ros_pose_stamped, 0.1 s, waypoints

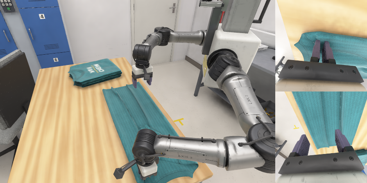R 410 254 168, 0 0 -100, 79 61 0, 71. L 290 642 25, 0 0 -100, 60 -80 0, 10. Base. Camera 228 943 622, 23 -78 -58, -96 -29 0
right_pose: {position: {x: 0.4103, y: 0.2542, z: 0.1677}, orientation: {x: 0.440, y: 0.898, z: -0.001, w: 0.002}}
right_gripper: {position: 0.0709}
left_pose: {position: {x: 0.2898, y: 0.6422, z: 0.0249}, orientation: {x: -0.948, y: -0.318, z: 0.002, w: 0.000}}
left_gripper: {position: 0.0100}
base: {forward: 0.0000, left: 0.0000, turn_left: 0.000}

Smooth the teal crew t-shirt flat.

right_pose: {position: {x: 0.4099, y: 0.2541, z: 0.1673}, orientation: {x: 0.440, y: 0.898, z: -0.001, w: 0.002}}
left_pose: {position: {x: 0.2788, y: 0.6545, z: 0.0249}, orientation: {x: -0.948, y: -0.318, z: 0.002, w: 0.000}}
left_gripper: {position: 0.0130}
base: {forward: 0.0002, left: 0.0000, turn_left: 0.000}
